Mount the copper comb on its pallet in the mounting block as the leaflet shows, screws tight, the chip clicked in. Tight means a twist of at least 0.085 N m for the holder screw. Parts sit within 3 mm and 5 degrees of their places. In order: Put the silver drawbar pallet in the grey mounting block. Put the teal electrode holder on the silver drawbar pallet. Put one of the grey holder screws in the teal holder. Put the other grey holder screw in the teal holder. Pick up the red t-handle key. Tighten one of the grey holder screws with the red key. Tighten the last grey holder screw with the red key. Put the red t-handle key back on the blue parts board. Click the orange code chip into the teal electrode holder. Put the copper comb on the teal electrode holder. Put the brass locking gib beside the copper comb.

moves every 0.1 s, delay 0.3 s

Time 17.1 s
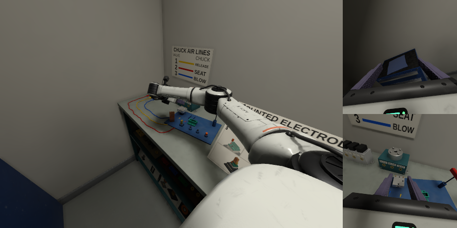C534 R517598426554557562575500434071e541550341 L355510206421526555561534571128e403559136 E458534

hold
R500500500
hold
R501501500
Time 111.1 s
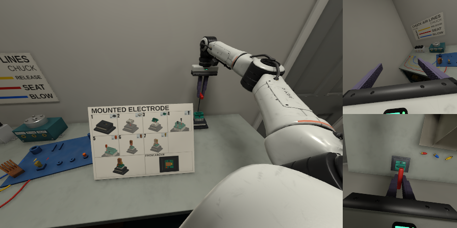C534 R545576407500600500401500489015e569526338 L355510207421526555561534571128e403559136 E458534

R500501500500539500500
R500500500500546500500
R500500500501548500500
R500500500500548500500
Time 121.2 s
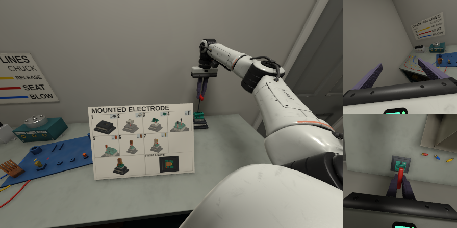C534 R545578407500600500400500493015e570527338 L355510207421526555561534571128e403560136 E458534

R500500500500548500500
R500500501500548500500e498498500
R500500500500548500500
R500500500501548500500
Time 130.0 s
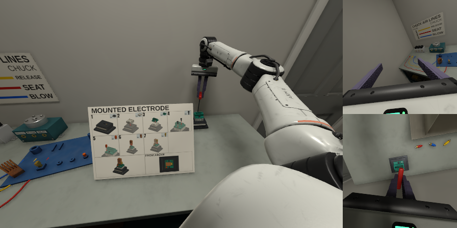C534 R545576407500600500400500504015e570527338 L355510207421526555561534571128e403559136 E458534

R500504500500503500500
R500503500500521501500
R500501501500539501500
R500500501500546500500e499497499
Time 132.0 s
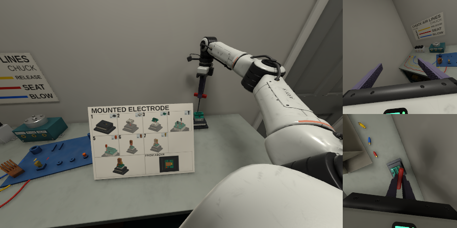C534 R545576407500600500530500595015e570527338 L355510207421526555561534571128e403559136 E458534

R501500500500453500500
R500500500499452500500
R500500500500452499500
R500500500500452499500
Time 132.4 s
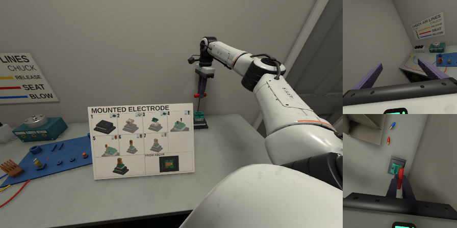C534 R545576407500600500460500592015e570526338 L355510207421526555561534571128e403559136 E458534

R500500500500452500500
R500500500500452500500
R500500499500455500500
R500501499500472500500
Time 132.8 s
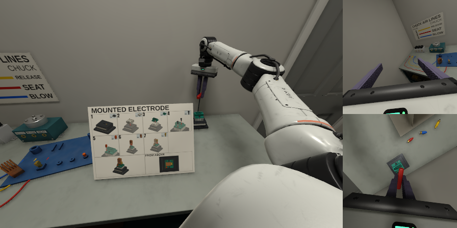C534 R545576407500600500408500540015e569526338 L355510207421526555561534571128e403559136 E458534

R500503500
R500504500
R500504500
R500503500500500500500
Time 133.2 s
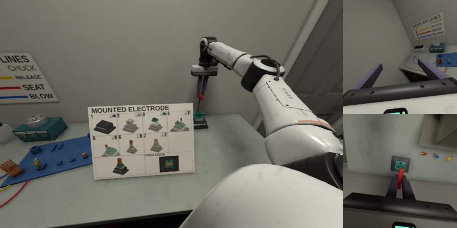C534 R545577407500600500401500489015e570527338 L355510207421526555561534571128e403559136 E458534

hold
hold
R500500501500521500500
R500500501500541500500
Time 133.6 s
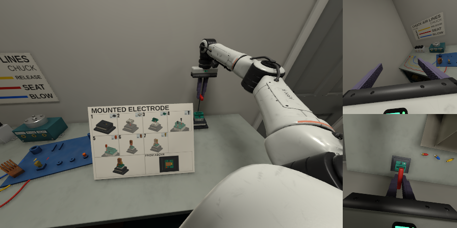C534 R545578407500600500401500489015e570527338 L355510207421526555561534571128e403559136 E458534

R500500501500547500500
R500500500501548500500e503496499
R500500500501548500500
R500500501500548501500
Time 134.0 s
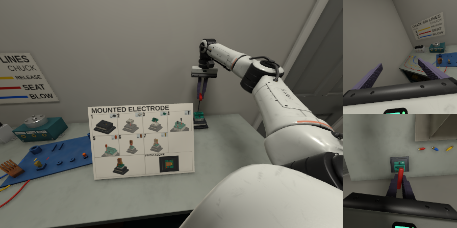C534 R545578407500600500404501529015e570527338 L355510207421526555561534571128e403559136 E458534

R500500501500548500500
R499500500501548500500
R500500500501548500500
R500500501500548501500
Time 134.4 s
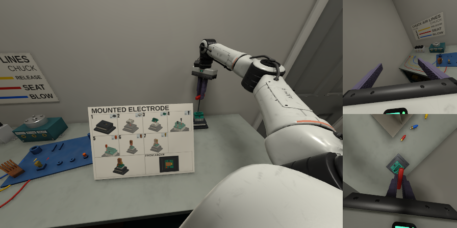C534 R545578407500600499449501586015e569527338 L355510207421526555561534571128e403559136 E458534

R500500501500546501500
R500500500501540500500
R500496500501524500500
R500493501500505501500
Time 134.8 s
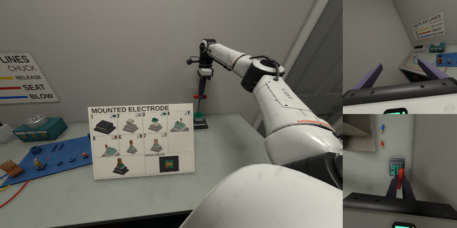C534 R545578407500600499512501599015e570527338 L355510207421526555561534571128e403559136 E458534

R499494501500483500500
R500498500501465499500
R500500500500456499500
R500500500499453500500
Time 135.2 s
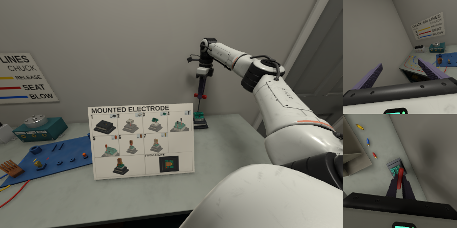C534 R545576407499600500543501590015e569526338 L355510207421526555561534571128e403559136 E458534

R500500499500453500500
R500500499500452500500
R500500500500452500500
R500500500500452500500
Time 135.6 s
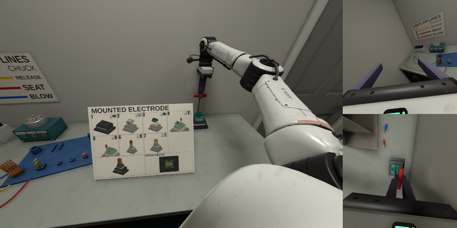C534 R545576407500600500477500597015e570527338 L355510207421526555561534571128e403559136 E458534

R500500500500452499500e500497499
R500500500500452499500
R500499500500452500500
R500500500500456500500
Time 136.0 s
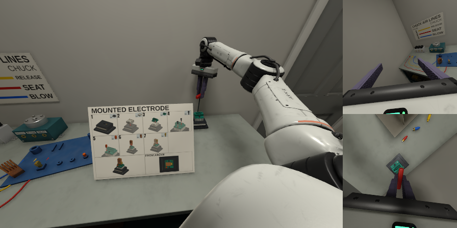C534 R545576407500600500417500556015e570526338 L355510207421526555561534571128e403559136 E458534

R500502500500473500500
R500503500500491500500
R500504500
R500504500500503500500
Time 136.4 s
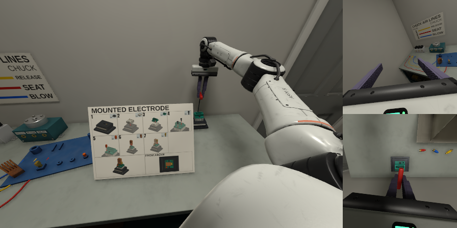C534 R545577407500600500400500492015e570526338 L355510207421526555561534571128e403559136 E458534

R500503500500520500500
R500502501500539500500
R500500501500547500500
R500500500500548500500
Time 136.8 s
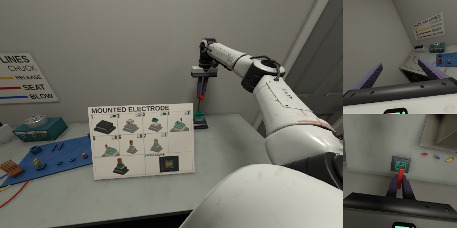C534 R545578407500600500400500495015e570527338 L355510207421526555561534571128e403559136 E458534

R500500500501548500500
R500500500501548500500
R500500501500548501500e500497499
R500500501500548501500
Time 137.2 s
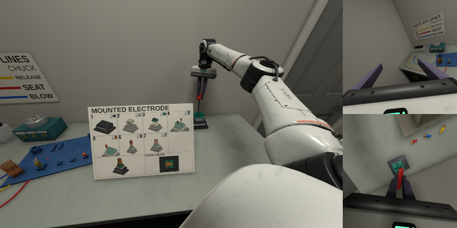C534 R545578407501600500421501562015e570527338 L355510207421526555561534571128e403559136 E458534

R499500500500548500500
R499500500501547500500
R500500500501545500500
R500500501500541501500
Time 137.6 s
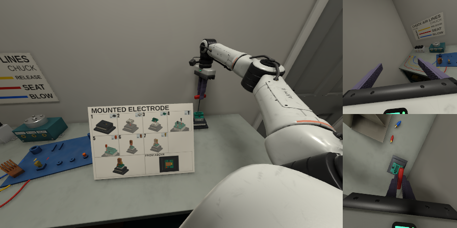C534 R545578407500600499484501599015e570527338 L355510207421526555561534571128e403559136 E458534

R500497501500525501500
R499493500501505500500
R499493500501483500500
R500498500500465500500
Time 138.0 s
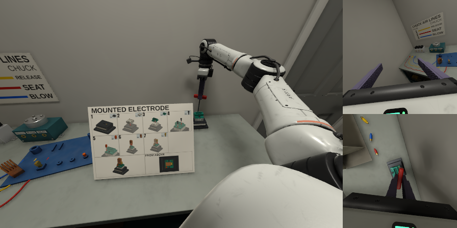C534 R545578407500600499546501589015e570527338 L355510207421526555561534571128e403559136 E458534

R501500500500456500500
R500500500500453500500
R500500500500452500500
R500500500500452499500
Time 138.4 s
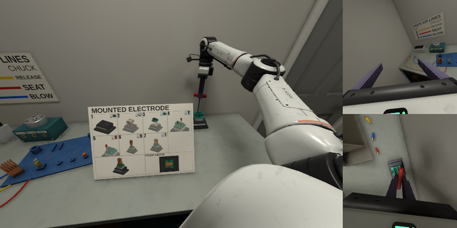C534 R545576407500600500523500597015e570526338 L355510207421526555561534571128e403559136 E458534

R500500500500452499500
R500500500499452500500
R500500500499452500500e498497499
R500500500500452500500
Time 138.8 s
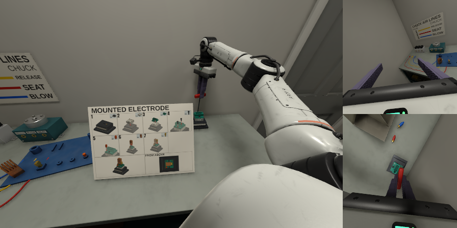C534 R545576407500600500443500582015e570527338 L355510207421526555561534571128e403559136 E458534

R500500500501452500500
R500500500500456500500
R500501500500473500500
R500503500500491499500
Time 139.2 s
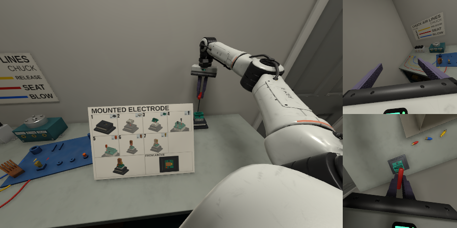C534 R545577407500600500402500522015e570526338 L355510207421526555561534571128e403560136 E458534

R501504500
R500504500500500500500
R500503500
hold
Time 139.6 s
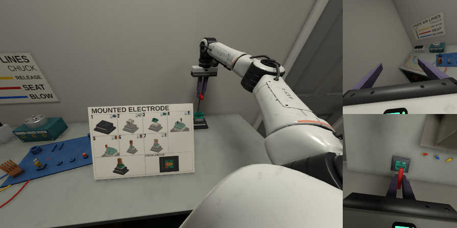C534 R545578407501600500401501488015e570527338 L355510207421526555561534571128e403560136 E458534

hold
R500500500500521500500
R500500500500541500500
R500500500501547500500
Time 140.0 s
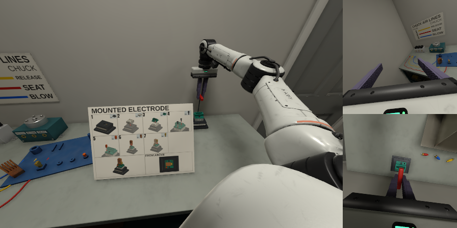C534 R545578407500600500401500488015e570527338 L355510207421526555561534571128e403560136 E458534

R500500500501548500500
R500500501500548500500
R500500501500548500500
R500500501500548500500
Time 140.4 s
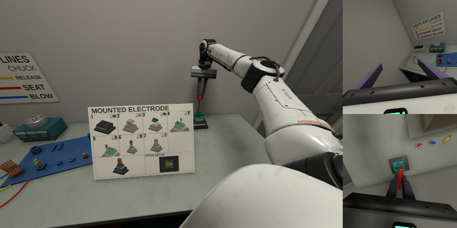C534 R545578407501600500411500546015e571528338 L355510207421526555561534571128e403560136 E458534

R500500500501548501500e502497500
R500500500501548500500
R500500500501548500500
R500500501500546500500
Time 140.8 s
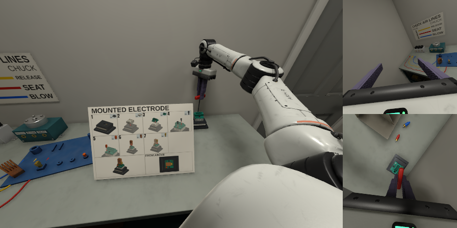C534 R545579407500600499457501590015e570528338 L355510207421526555561534571128e403560136 E458534

R500500501500540501500
R500496500501524500500
R500493500501505500500
R500494501501483500500
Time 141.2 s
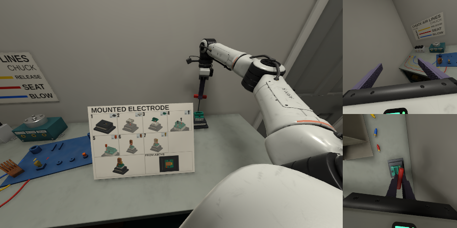C534 R545578407500600499536501593015e570526338 L355510207421526555561534571128e403559136 E458534

R499498500500465500500
R500500500499456500500
R500500500500453500500
R500500500500453500500
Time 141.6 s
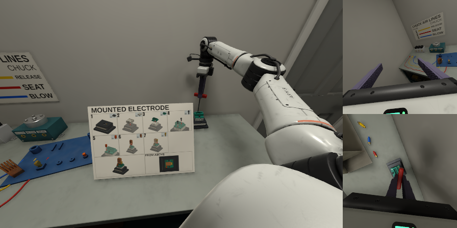C534 R545576407500600500538500593015e570526338 L355510207421526555561534571128e403559136 E458534

R500500500500453499500
R500500500500452500500
R500500500500452500500
R501500499500452500500e502497500
